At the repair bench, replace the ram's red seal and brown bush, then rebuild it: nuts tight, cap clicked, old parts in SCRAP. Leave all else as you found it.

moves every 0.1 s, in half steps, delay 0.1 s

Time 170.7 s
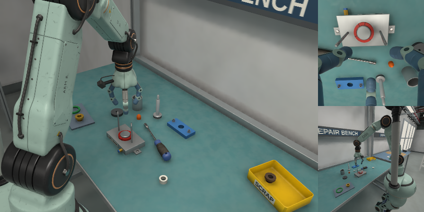C534 R476645464500600502489498599066t500459646i535521646m465521647e457533394

R497548477
R499564494
R500568500
R500568500
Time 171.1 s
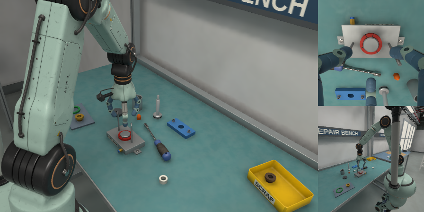C534 R475656458500600501484499599066t500459646i535521646m465521647e457533395

R500560500
R500552500
R500540500
R500532500
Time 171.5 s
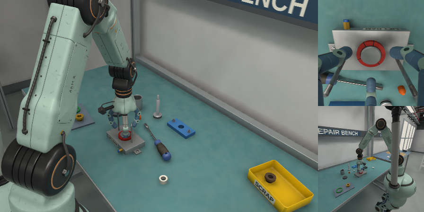C534 R475668458500600500484500599066t500459646i535521646m465521647e460538404

R500520500
hold
hold
hold
R500506500
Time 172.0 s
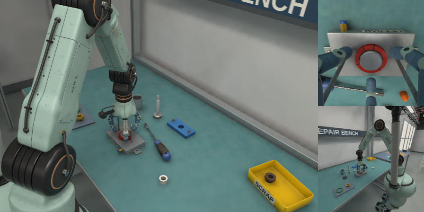C534 R475672458500600500484499599066t500459646i535521646m465521647e461540407

R500514500
R500514500
R500510500502500499500
R500506500
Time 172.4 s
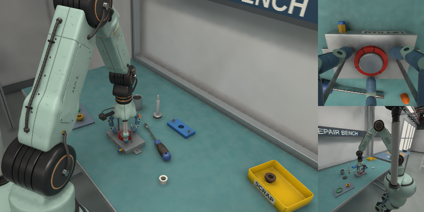C534 R475674458500600500484499599066t500459646i535521646m465521647e462541408

hold
hold
Rt500510500i492495500m504498500
hold
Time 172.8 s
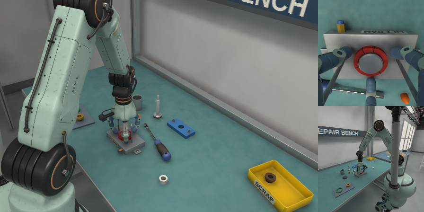C534 R475674458500600502485498599065t500459646i535521646m465520646e462541408

Rt500504500i496498500
Rm504498500
Ri501500500m504497500
hold
Rm504498500
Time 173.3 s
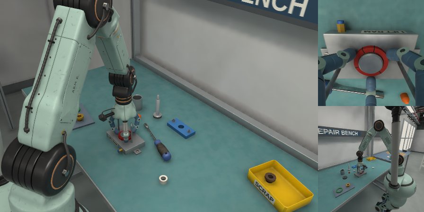C534 R475674458500600502485498599055t500465646i530518646m469518646e462541408

Rm501500500
Rt500503499i496497499m504498499
Rt500507499i491495498m509495498
R499498498t500508498i490494497m510494497
R499490498i491495498
R500480500
R498474501
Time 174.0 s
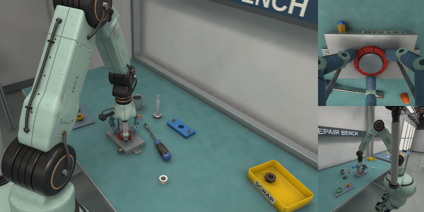C534 R475674458500600501485499599051t500467646i529517646m471517646e462541407

R498464501
R500448500
R502428499
R500414500
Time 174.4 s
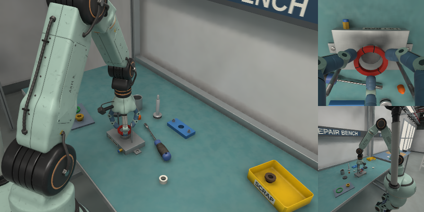C534 R475665458500600502484499599051t500467646i529517646m471517646e460537402

R504414498
R509428496
R525450488497498499500
R551472477
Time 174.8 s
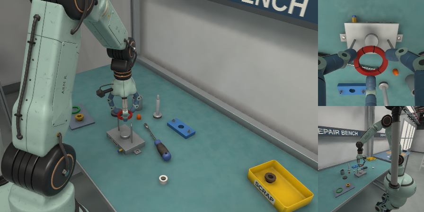C534 R476647458500600502484498599051t500467646i529517646m471517646e456531391

R575490467500496500500
R591502459500496500500
R598510454500496500500
R602514454500494500500
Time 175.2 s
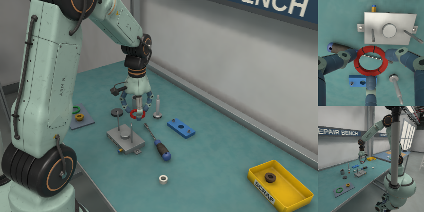C534 R491644451500600501482499598051t500467646i529517646m471517646e459531387

R602514454499492498500
R602512454499492498500
R601514452499494498500
R602514454499494498500
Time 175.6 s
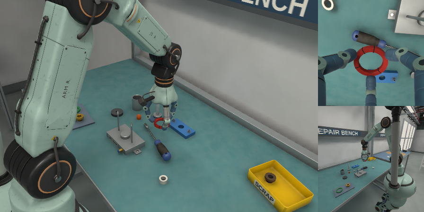C534 R513646441500600501477498597051t500467646i529517646m471517646e466533388

R602514454499492498500
R602514454499492498500
R602514454499492498500
R600512455499492498500
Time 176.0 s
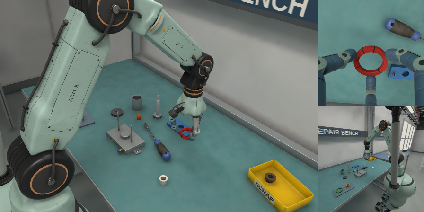C534 R532649432499600501472498596051t500467646i529517646m471517646e477537389

R600512455499492498500
R602514454499492498500
R602514454499492498500
R603514456499492498500
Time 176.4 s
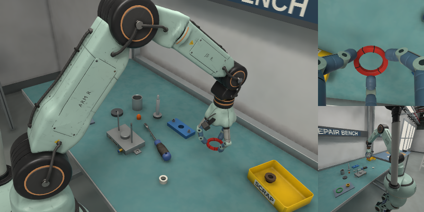C534 R557652421499600501466499594051t500467646i529517646m471517646e490545388

R602514454499492498500
R602514454501492497500
R600514455501494497500
R595514458499496498500
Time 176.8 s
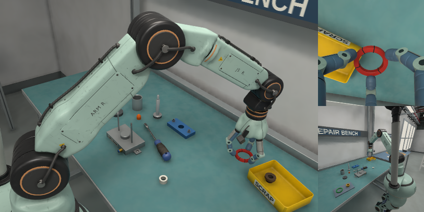C534 R579654411500600501460499592051t500467646i529517646m471517646e504556386

R586512462499496498500
R577512466499496498500
R565516470
R556522474501498497500
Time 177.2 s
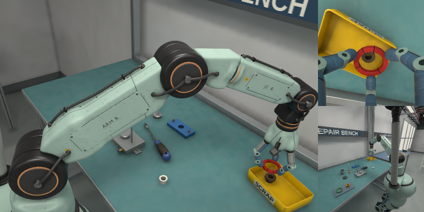C534 R598657403500600501457499590051t500467646i529517646m471517646e517571383

R541526484
R526532489
R513526494
Ri492494497m508494498
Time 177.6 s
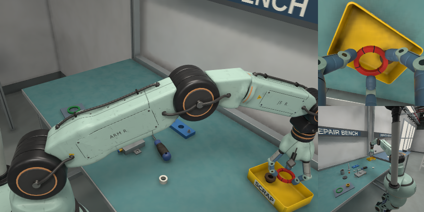C534 R607662399500600501456499590051t500467646i529517646m471517646e524583381

hold
R500500500
hold
R501510502
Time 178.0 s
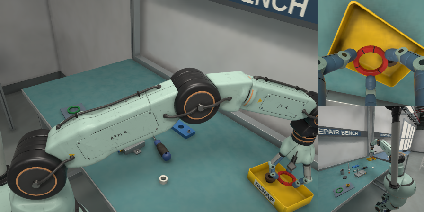C534 R608664398501600501456499590051t500467646i529516646m471516646e524584381

R498526501
R496540502498502501500
R498544501
R500544500
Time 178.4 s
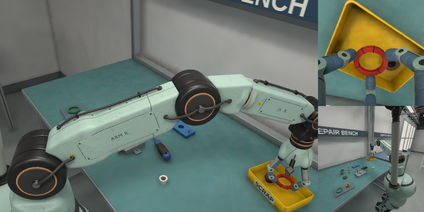C534 R607669398500600501456500590051t500466646i529516646m471516646e525585381

R500538500
R498532501
R500524500
R500516500
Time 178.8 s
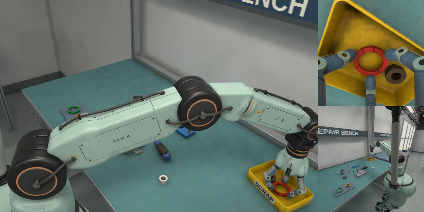C534 R607677398500600500457500590051t500466646i529516646m471516646e526589381

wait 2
Rt500504499i496498499m504498499
Rt500501500i500500501m501500500
Rt500498500i502501500m498501500
Rt500496500i503502500m497502500
Rm497502500
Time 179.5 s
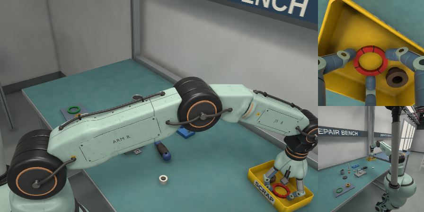C534 R607679398501600501457500590053t500465646i529516646m470516646e526590381

hold
Ri502501500m497502501
Ri503501500m496502501
hold
Rt500498500i502501501m495503501
R501496502i502501501
R501478502501500502500m494503501
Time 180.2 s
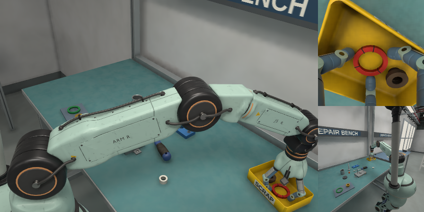C534 R607679398501600501457500590057t500463646i533518646m470517646e526590381

R503458501t500501500i501500500m496502501
R502446499i499500499
R499446498i499500500m501500500
R499450498t500500501
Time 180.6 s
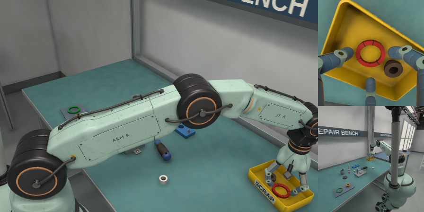C534 R608671398500600501457499590063t500462646i534519646m464520647e525587381

R500464500i500501501
R500484500t500499500
R500496500
hold
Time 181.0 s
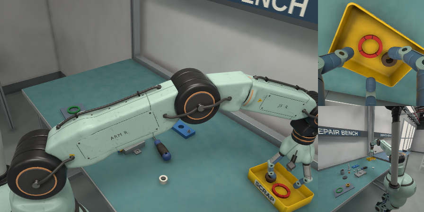C534 R607664398500600501457499590062t500462647i533519647m465519647e524584381

hold
B500501500
B499505500
B499511500
B498517500
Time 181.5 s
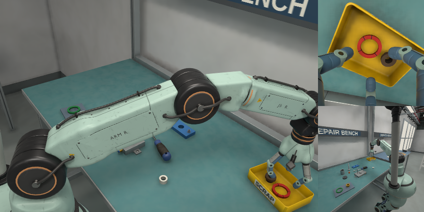C534 R607664399500600501457499590063t500461646i533520647m466519647e523584381

B498522500
B497526500
B497529499
B497532499
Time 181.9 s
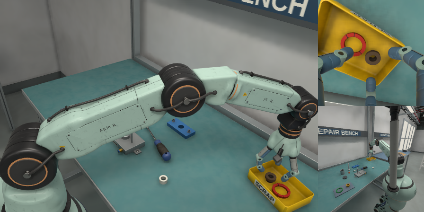C534 R599664406500600501457499590063t500461646i533520647m466519647e517584387

B497535500
B496536500
B496537500
B496536499
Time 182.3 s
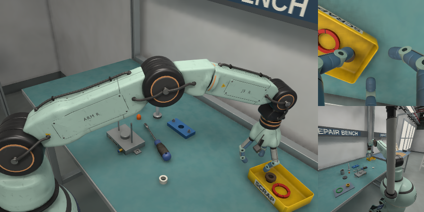C534 R588664416500600501457499590063t500461646i533520647m466519647e506584397

B496534499
B497532500
B497529500
B498524500
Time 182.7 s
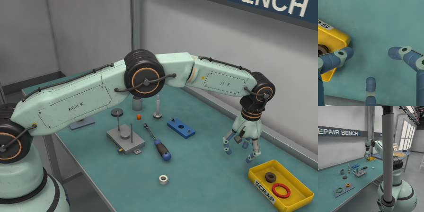C534 R578664424500600501457499590063t500461646i533520647m466519647e495584407

B498520500
B498515500
B499509500
hold
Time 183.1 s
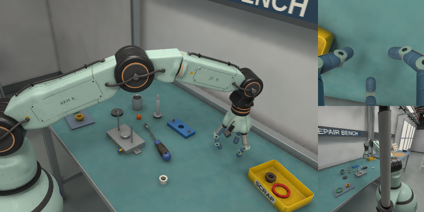C534 R571664431500600501457499590063t500461646i533520647m466519647e488584413

hold
hold
hold
hold
